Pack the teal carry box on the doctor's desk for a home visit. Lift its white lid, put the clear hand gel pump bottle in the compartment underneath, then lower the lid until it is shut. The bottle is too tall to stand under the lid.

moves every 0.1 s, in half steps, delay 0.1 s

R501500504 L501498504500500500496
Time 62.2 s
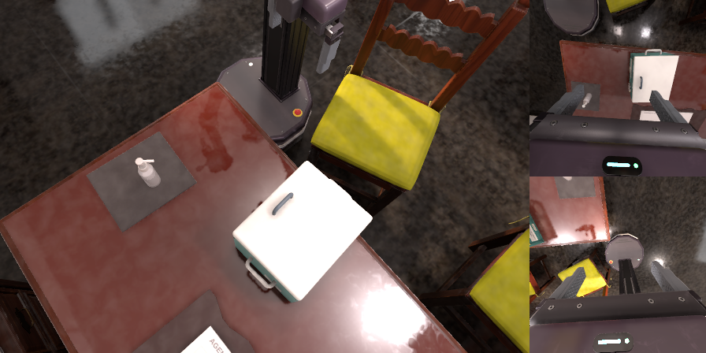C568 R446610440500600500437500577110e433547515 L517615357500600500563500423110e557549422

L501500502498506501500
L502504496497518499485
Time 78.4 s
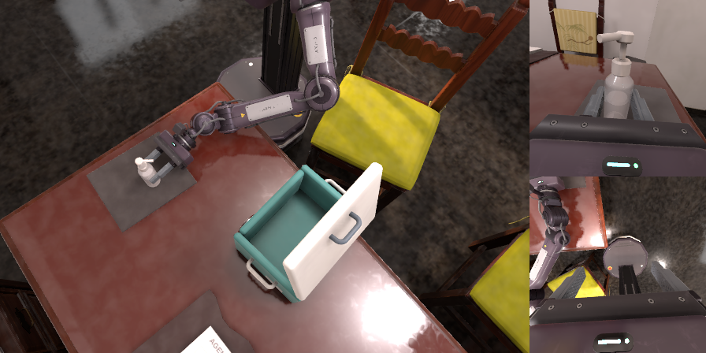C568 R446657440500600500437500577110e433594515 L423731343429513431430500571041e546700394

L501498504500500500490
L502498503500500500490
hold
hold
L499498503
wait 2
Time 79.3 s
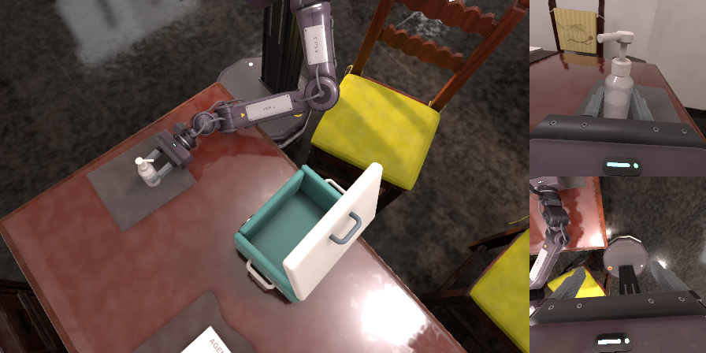C568 R446657440500600500437500577110e433594515 L423731343429514431430500571041e546700394

L515456504502500496500
L532446508506500491500
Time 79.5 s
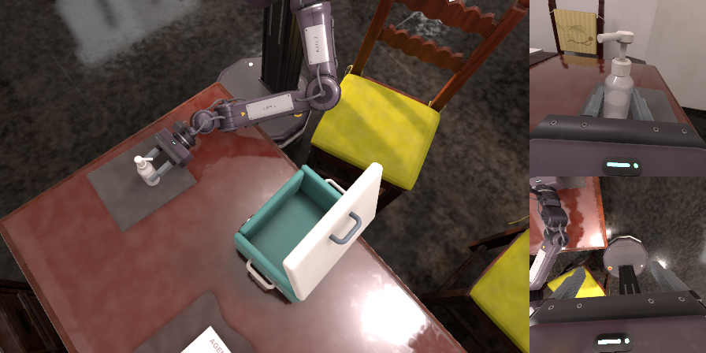C568 R446657440500600500437500577110e433594515 L423728343429515431430500572041e547699393

L557446513514498486500
L579454517520498480500
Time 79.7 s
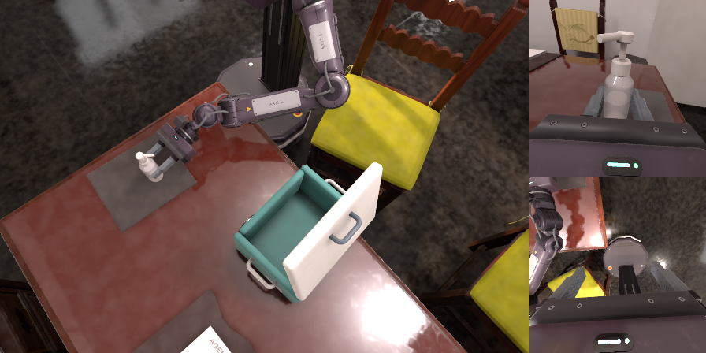C568 R446657440500600500437500577110e433594515 L428722344430520431430500571041e551694392

L595458521524498475500
L606464523526498471500
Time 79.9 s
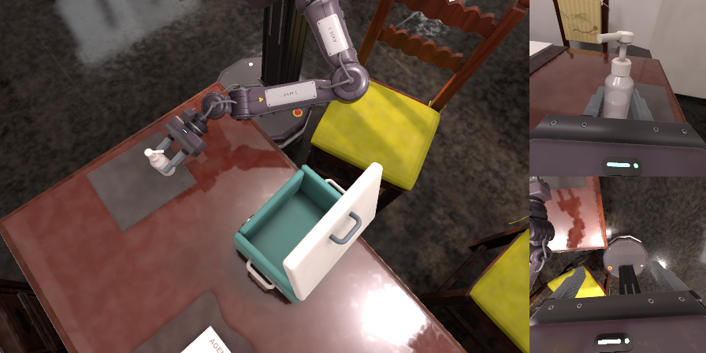C568 R446657440500600500437500577110e433594515 L437717346433531433429500571041e560685391

L612466524527498468500
L616466526528498467500
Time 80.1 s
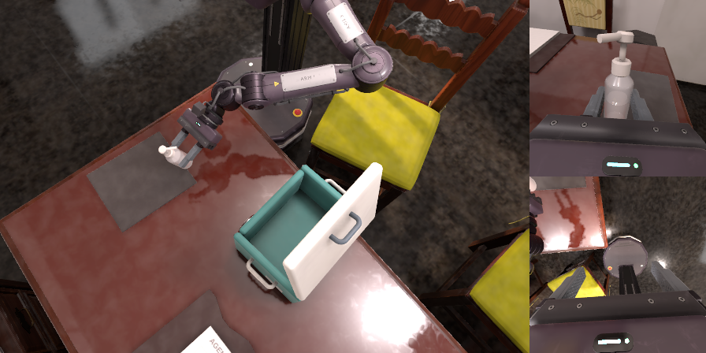C568 R446657440500600500437500577110e433594515 L449713349437545436429501571041e569671391

L620466526530496466500
L622466525530494466500e540430538
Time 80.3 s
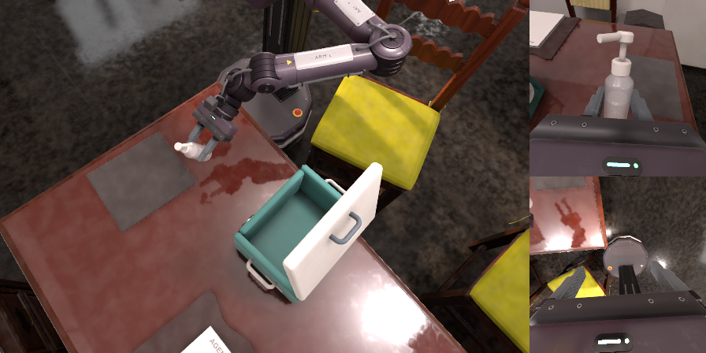C568 R446657440500600500437500577110e433594515 L462710351444559441429503570041e575658394

L622464525531494467500
L620464526531494467500
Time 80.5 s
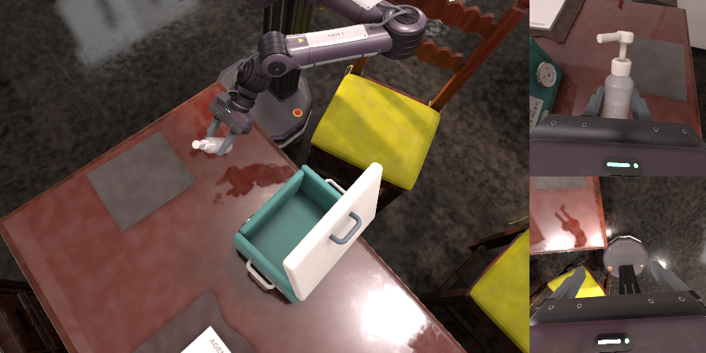C568 R446657440500600500437500577110e433594515 L475706354454571448428504569041e580649399

L621462528530496468500
L620462529530496468500e522448548
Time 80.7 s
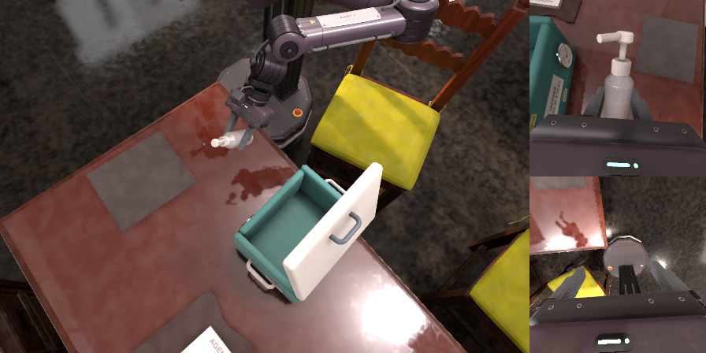C568 R446657440500600500437500577110e433594515 L489702357464582456427505569041e584642405

L618464525530496468500e509430549
L610466518528498470500e491408552
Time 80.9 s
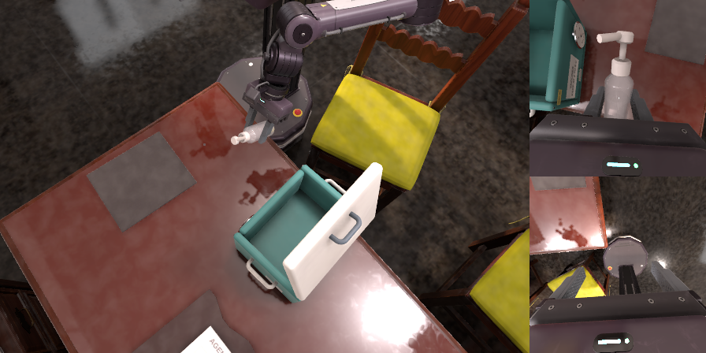C568 R446657440500600500437500577110e433594515 L499699359472588462427506568041e587636411

L590474495526498473500e468406535
L567486467522498478500e447420506
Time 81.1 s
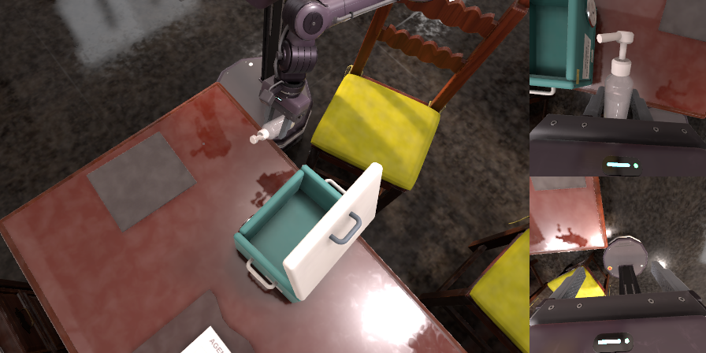C568 R446657440500600500437500577110e433594515 L514695360486595473427508568041e587626417

L543500435517498482500e434446469
L525512411512498485500e424474440
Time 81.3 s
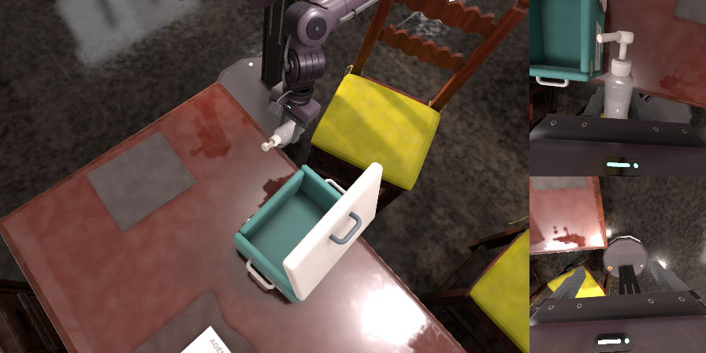C568 R446657440500600500437500577110e433594515 L520694355494598481427508568041e582617419

L517518402511498488500e416490431
L517518402511498488500
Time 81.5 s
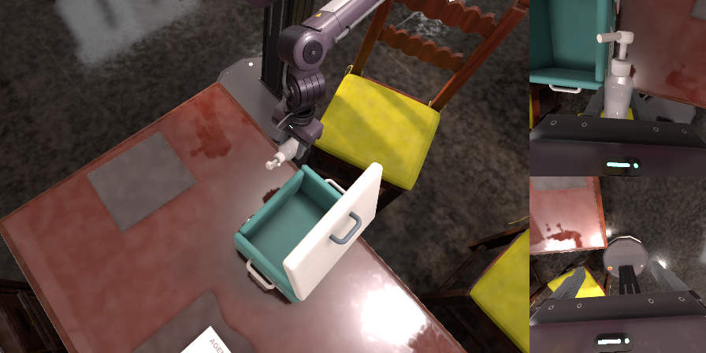C568 R446657440500600500437500577110e433594515 L523696344499599486427509568041e574614412

L516516405509500489500
L516514408507500488500
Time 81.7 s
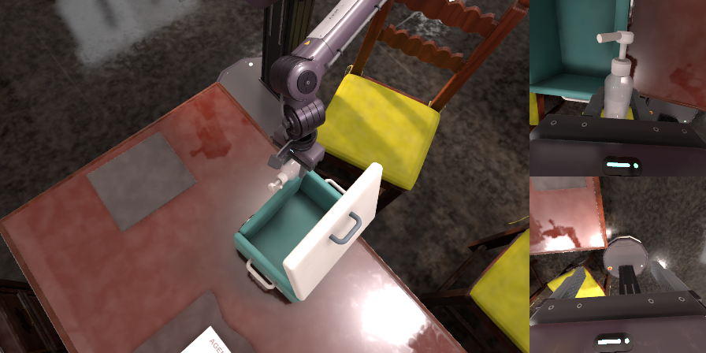C568 R446657440500600500437500577110e433594515 L524699333504600491427509568041e563613405

L514512419507498488500
L511510433506498491500
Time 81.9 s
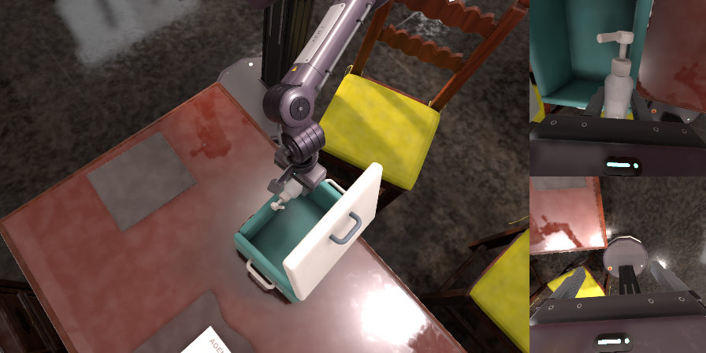C568 R446657440500600500437500577110e433594515 L526701323508599495428510568041e551614398

L508506451504500495500
L506502472
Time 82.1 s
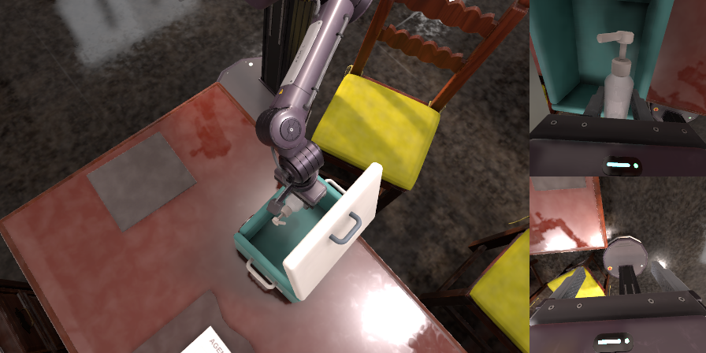C568 R446657440500600500437500577110e433594515 L527702316511599498427510568041e540617393

L503498491499500498500
hold
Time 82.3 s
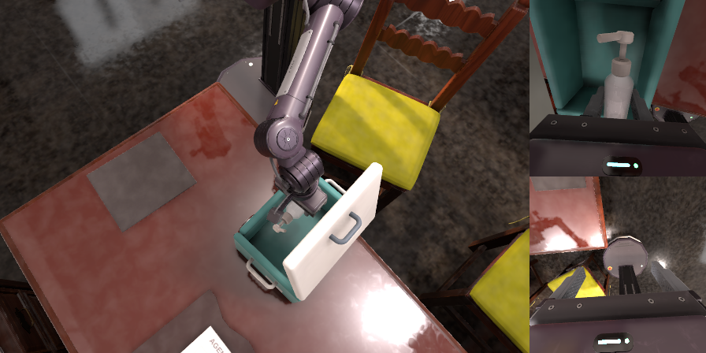C568 R446657440500600500437500577110e433594515 L527703313512599498428510568041e536619391

hold
hold
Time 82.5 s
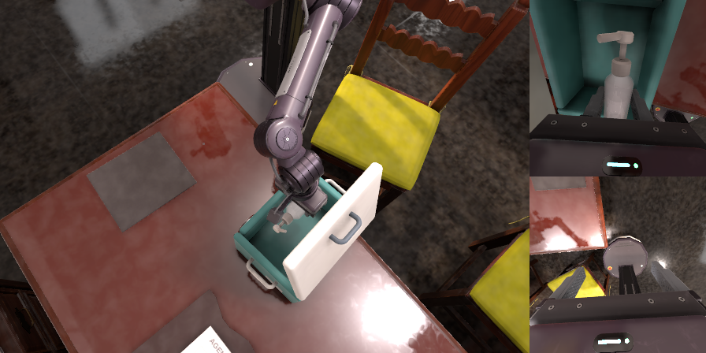C568 R446657440500600500437500577110e433594515 L527702313512599498428511568041e535620391

hold
hold
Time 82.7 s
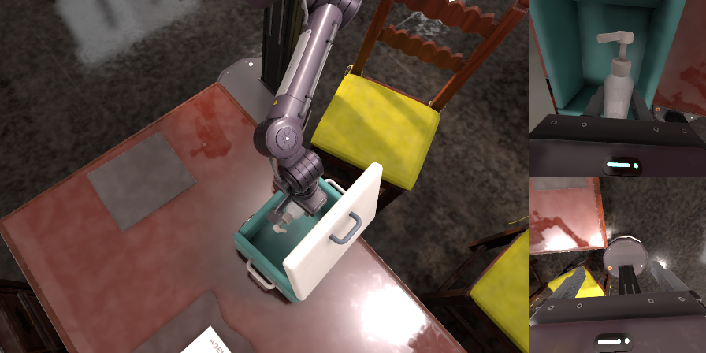C568 R446657440500600500437500577110e433594515 L527702313512599498428511568041e535620391

hold
L503496505
hold
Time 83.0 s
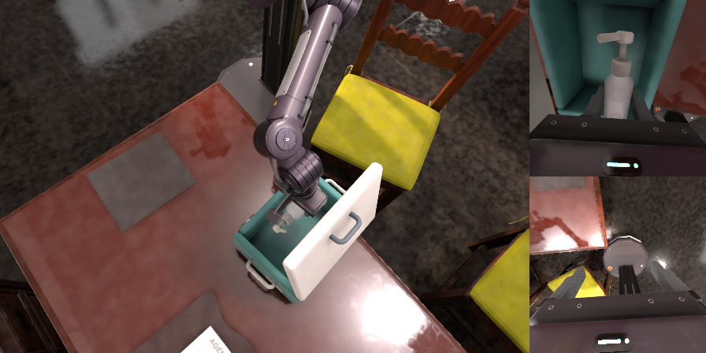C568 R446657440500600500437500577110e433594515 L527703313512599498428511568041e535620391

hold
hold
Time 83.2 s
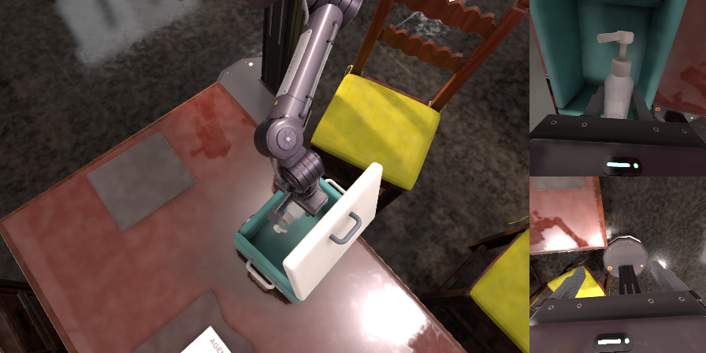C568 R446657440500600500437500577110e433594515 L528702313512599498428511568041e535620391

L504508502
L507524500
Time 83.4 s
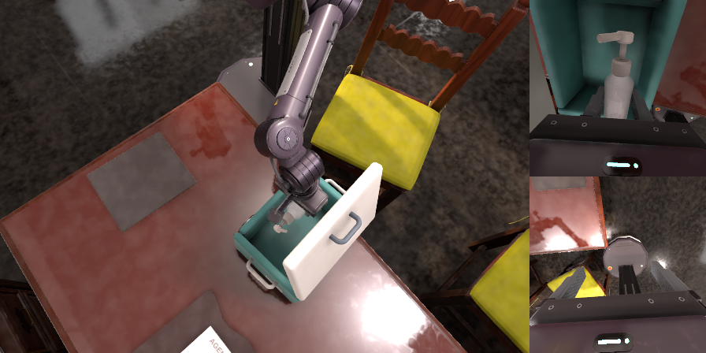C568 R446657440500600500437500577110e433594515 L528703313512599498428511568041e535620391

L513546494
L517566489
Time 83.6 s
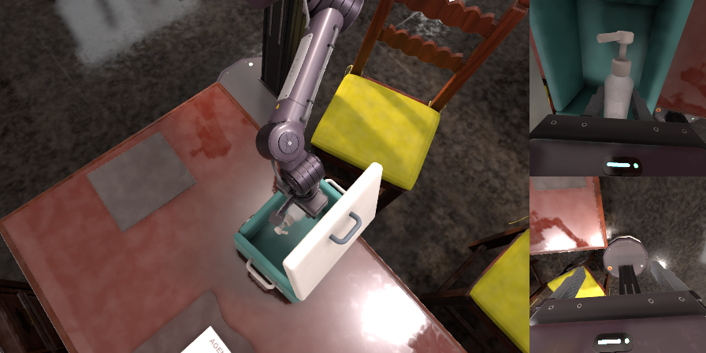C568 R446657440500600500437500577110e433594515 L529707312513599498428511568041e536621390

L518576488
L518578488
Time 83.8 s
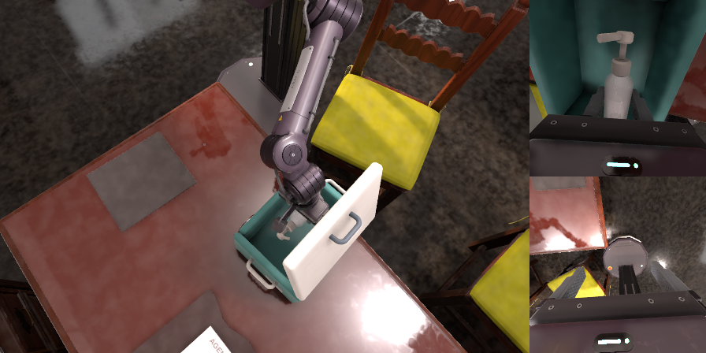C568 R446657440500600500437500577110e433594515 L531715311513599498428511568041e536625388

L517576489
L515572490
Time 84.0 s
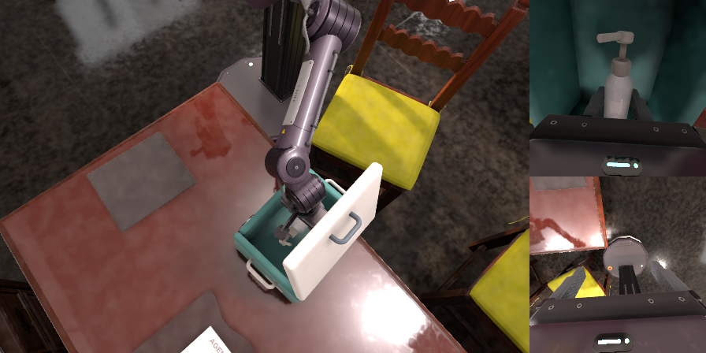C568 R446657440500600500437500577110e433594515 L533724309513599498428510568041e536630386

L513560491
L510544493
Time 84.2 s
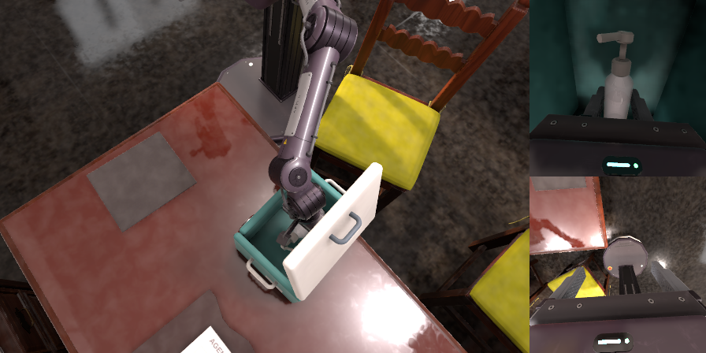C568 R446657440500600500437500577110e433594515 L534733307513599498428510568041e536635384

L506526498
L504512502498500501515
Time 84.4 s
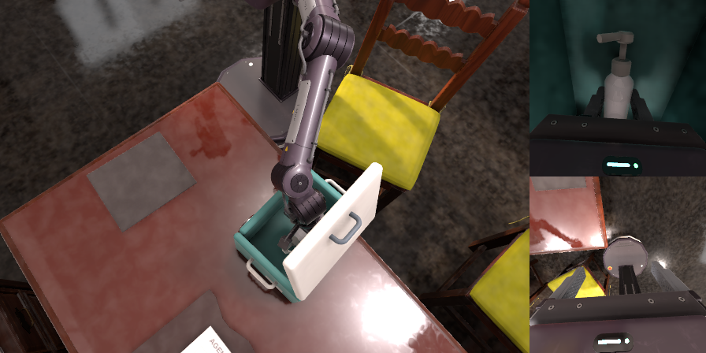C568 R446657440500600500437500577110e433594515 L535737306513599498428510568041e535639383

L502502503
L502502503500500500500
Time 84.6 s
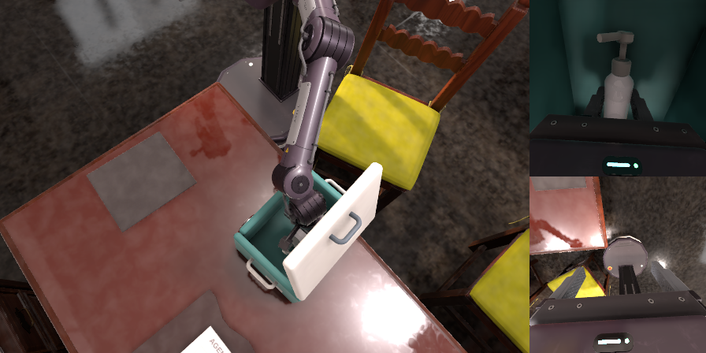C568 R446657440500600500437500577110e433594515 L535738306512599498428511568041e536640382

hold
hold
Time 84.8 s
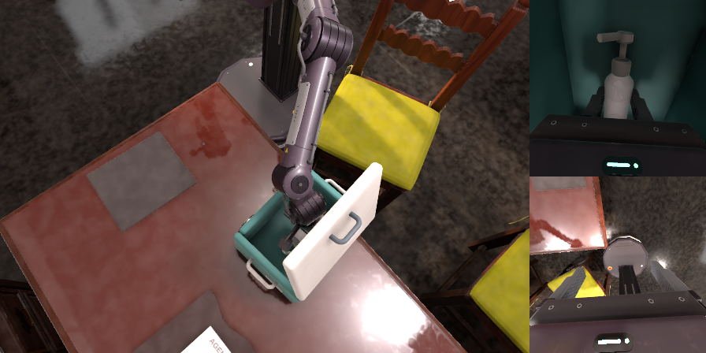C568 R446657440500600500437500577110e433594515 L536738306513599498428511568046e535640382

hold
hold
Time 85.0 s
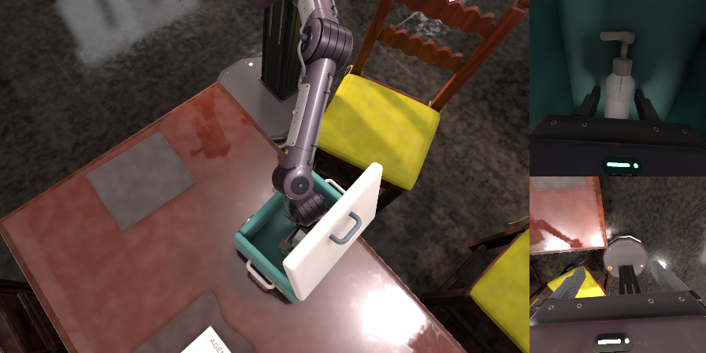C568 R446657440500600500437500577110e433594515 L536739306513599498428510568056e535641382

hold
hold
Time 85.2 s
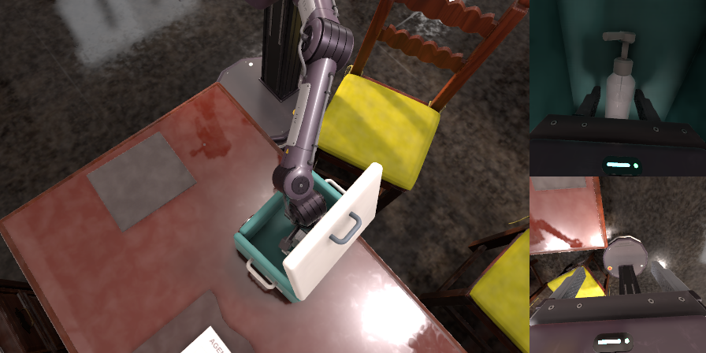C568 R446657440500600500437500577110e433594515 L536739306512599498428510568056e535641382

hold
L499488506e498510497
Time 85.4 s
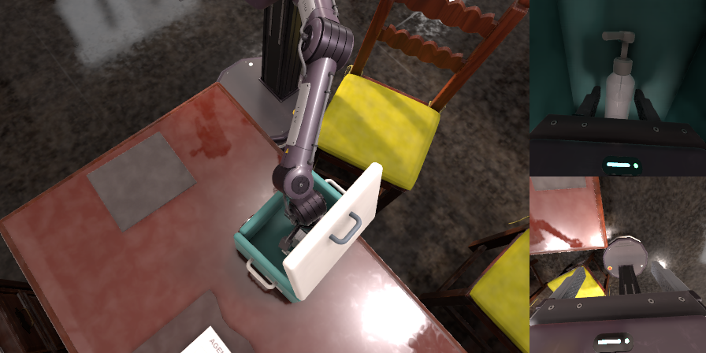C568 R446657440500600500437500577110e433594515 L536739306512599498428510568056e535641382

L496474508e500498500
L492452513
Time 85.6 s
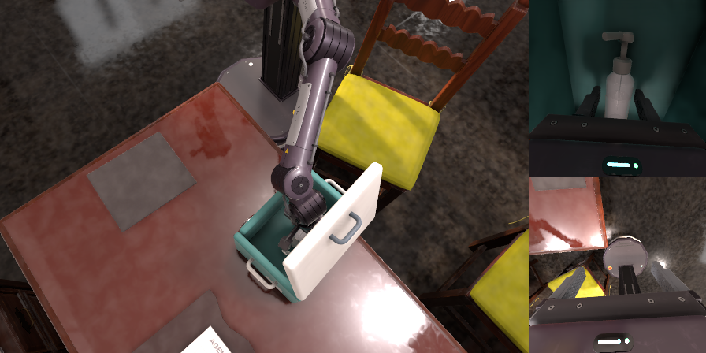C568 R446657440500600500437500577110e433594515 L535737306512599498428510568056e536641382

L485428517
L483412521
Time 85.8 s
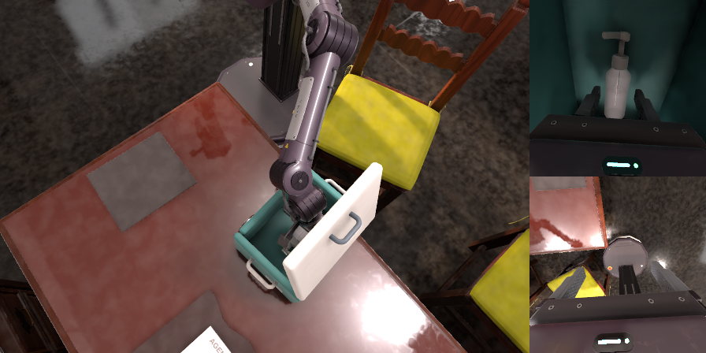C568 R446657440500600500437500577110e433594515 L534731307512599498428510568056e537638383

L481404522
L482398519497500502500
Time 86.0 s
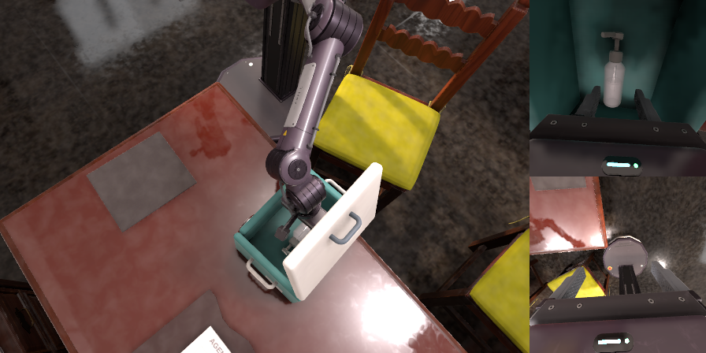C568 R446657440500600500437500577110e433594515 L532721310512599497428511568056e538631385

L484394515492502503493
L487388506482504505500
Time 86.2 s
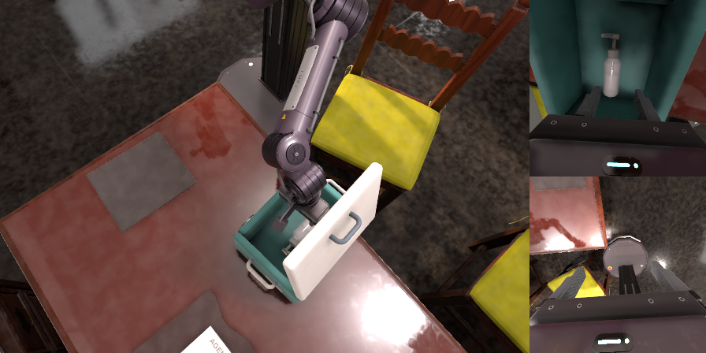C568 R446657440500600500437500577110e433594515 L530710311511599495428511568056e539625388

L489382498471506507486
L491378494465508509500
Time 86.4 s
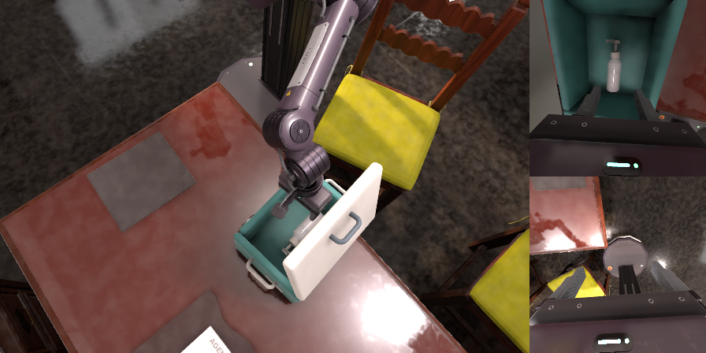C568 R446657440500600500437500577110e433594515 L529701311509599489429514569056e542618393

L493376490461508509479e569468550
L492376488459510510500e566480550
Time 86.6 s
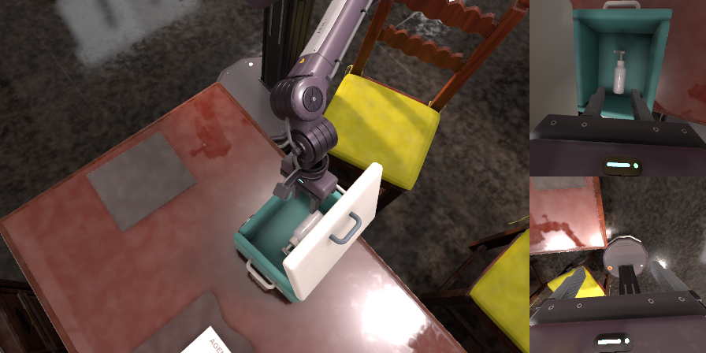C568 R446657440500600500437500577110e433594515 L527684310504596472430523568035e550612399

L494376487462510511490
L500378486467506508500
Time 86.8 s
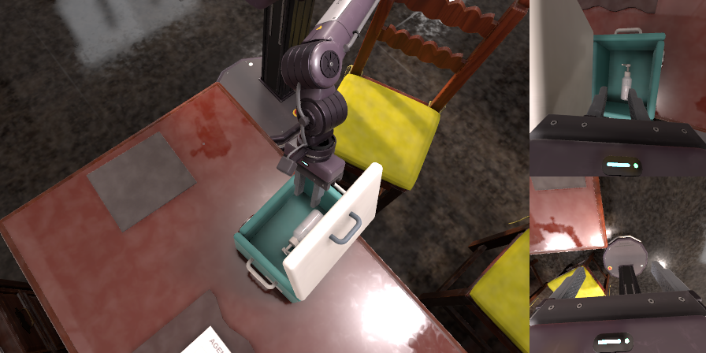C568 R446657440500600500437500577110e433594515 L527670308499590457432531567027e558610405

L507386481474504505495
L523406473486504504500
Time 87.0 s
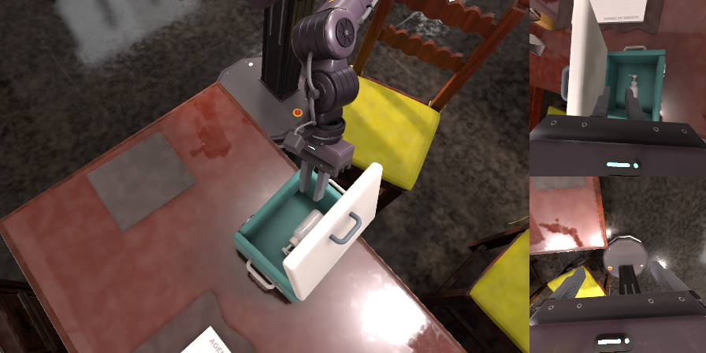C568 R446657440500600500437500577110e433594515 L527657306496585447432537564019e562607410

L540430462499502506500
L551458454507500510500
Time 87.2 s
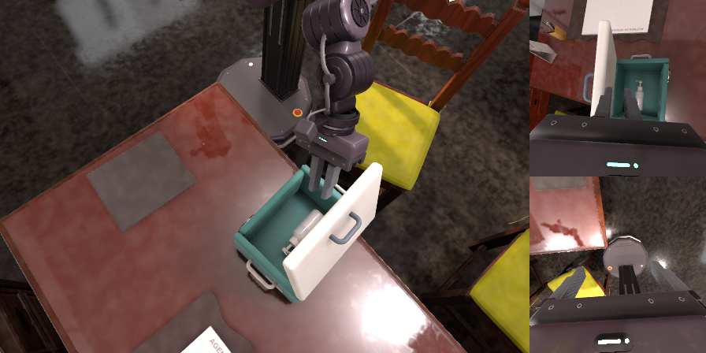C568 R446657440500600500437500577110e433594515 L529649304494583444433538563019e561605412

L553478453511500512500
L546492460512500514500
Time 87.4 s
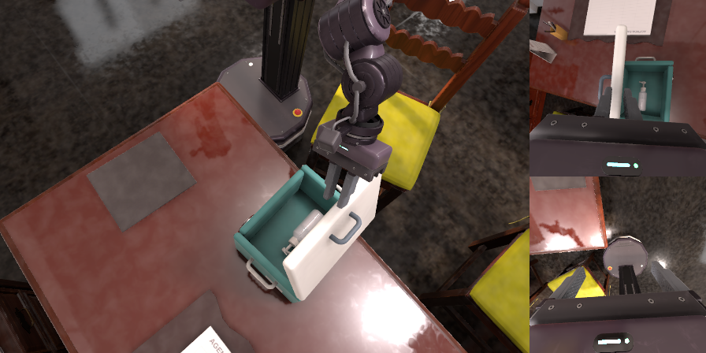C568 R446657440500600500437500577110e433594515 L536644297490584447431532565019e556605409

L533496471511500512500
L522498486508500509500
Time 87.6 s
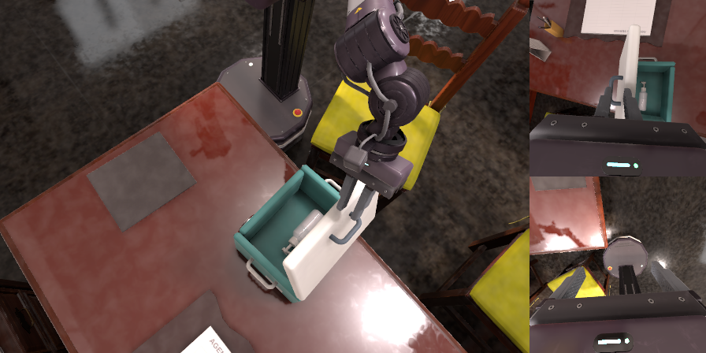C568 R446657440500600500437500577110e433594515 L541644292485586452429525566019e549608403

L511498495503500505500
hold
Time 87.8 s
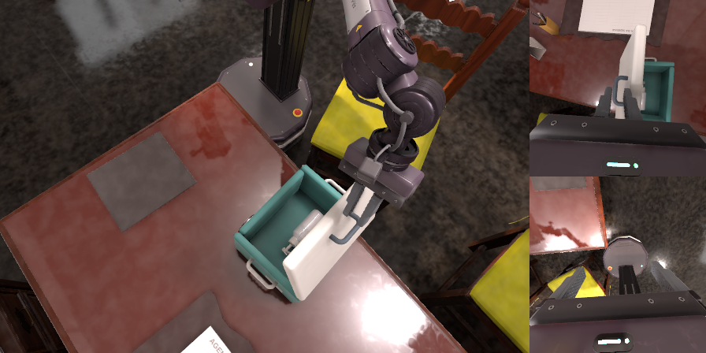C568 R446657440500600500437500577110e433594515 L542644290483587454429521567019e544611399

L503498505
hold
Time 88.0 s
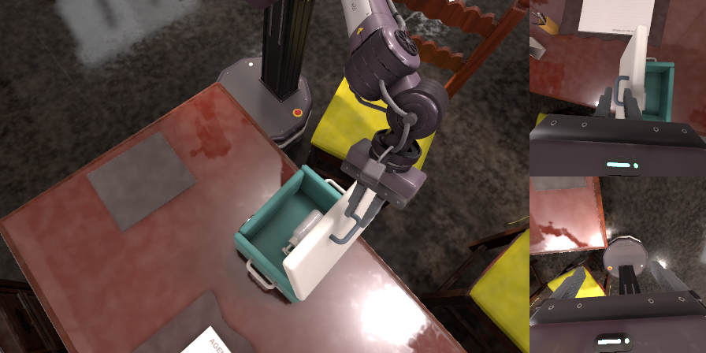C568 R446657440500600500437500577110e433594515 L543644290483587454429521567019e544612398

hold
hold
hold
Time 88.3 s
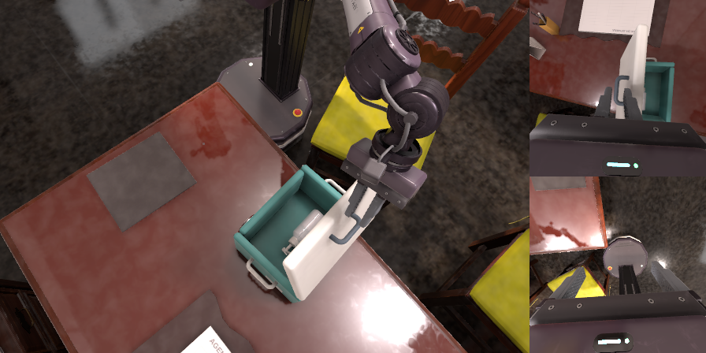C568 R446657440500600500437500577110e433594515 L543644290482587454429521567019e544612398

L501506504
L499514503
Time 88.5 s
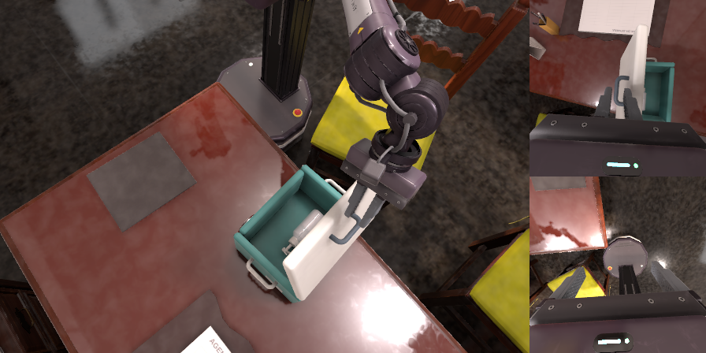C568 R446657440500600500437500577110e433594515 L543644290483587454429521567019e544612398

L502528499
L504540495500502500500
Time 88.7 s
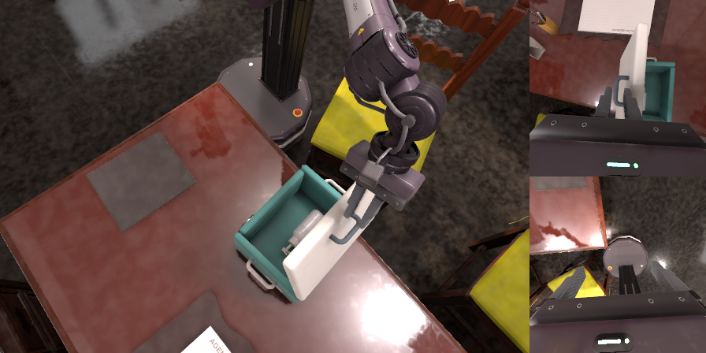C568 R446657440500600500437500577110e433594515 L543645290483587454429521567019e545612398

L504546492
L506546491
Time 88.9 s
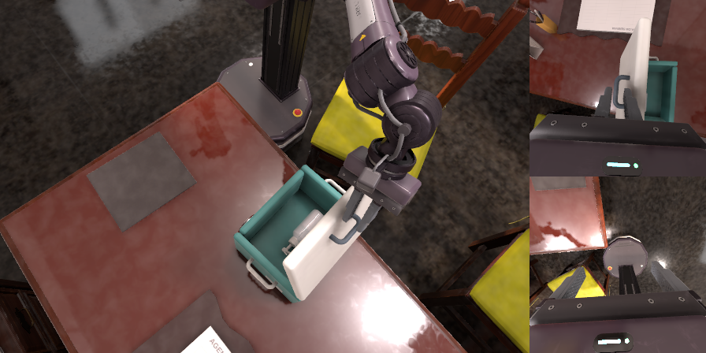C568 R446657440500600500437500577110e433594515 L543649289483587454429521567019e547613398

L506538494
L503528498
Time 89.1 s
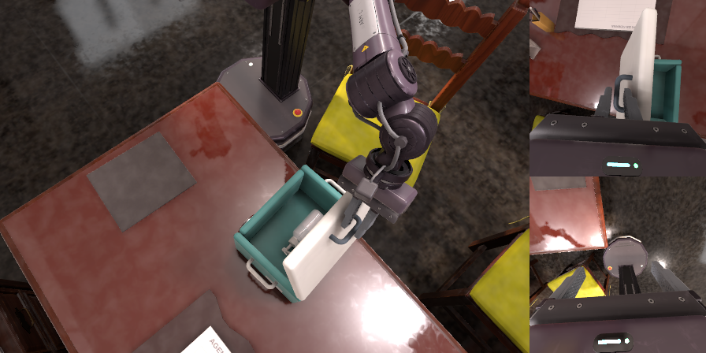C568 R446657440500600500437500577110e433594515 L544656287482587454429521568019e549615397

L501514502
L501502504
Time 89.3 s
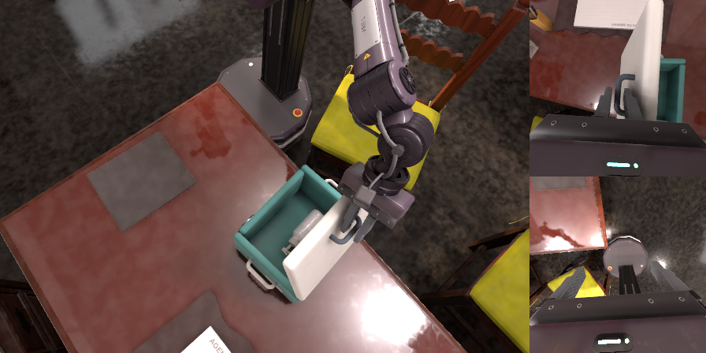C568 R446657440500600500437500577110e433594515 L544659286482587454429521568019e551616396

hold
L501498504500500500481
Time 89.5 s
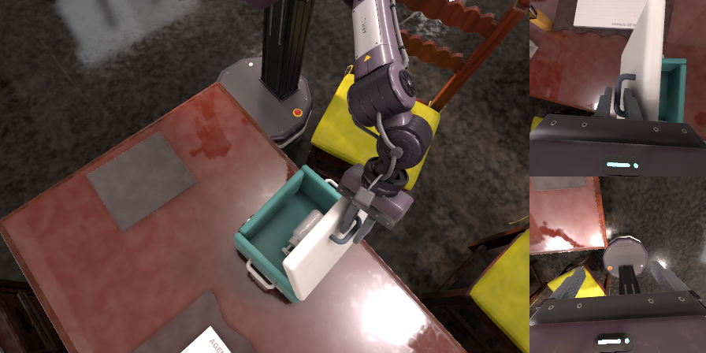C568 R446657440500600500437500577110e433594515 L544660286482587454429521568019e551616396

L501498504
hold
